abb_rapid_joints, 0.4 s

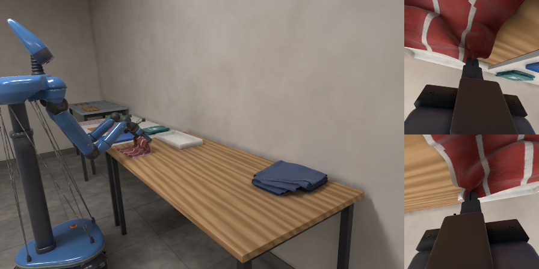R joints -15 20 106 -13 -84 -164, 657 -113 101, 69 -5 -72, 8 100 0, 1. L joints -18 19 108 -15 -88 -157, 636 91 101, 67 5 -74, -14 99 -7, 2. Torso joints 571. Base. Camera -123 -2041 628, 53 81 -24, 83 -56 -5
T_ROB_R: MoveAbsJ [-15.1,20.1,105.7,-13.4,-84.0,-164.3], vmax, fine, tool0;
T_ROB_R: g_MoveTo 1.4;
T_ROB_L: MoveAbsJ [-18.4,19.1,108.2,-14.8,-87.5,-156.5], vmax, fine, tool0;
T_ROB_L: g_MoveTo 2.1;
Set_torso [571.1];
Set_base [0.0,0.0,0.0];

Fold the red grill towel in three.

T_ROB_R: MoveAbsJ [-16.3,15.1,110.8,-15.7,-79.4,-163.1], vmax, fine, tool0;
T_ROB_R: g_MoveTo 0.8;
T_ROB_L: MoveAbsJ [-20.0,14.3,113.1,-17.5,-83.0,-155.1], vmax, fine, tool0;
T_ROB_L: g_MoveTo 0.0;
Set_base [0.1,-0.1,0.0];
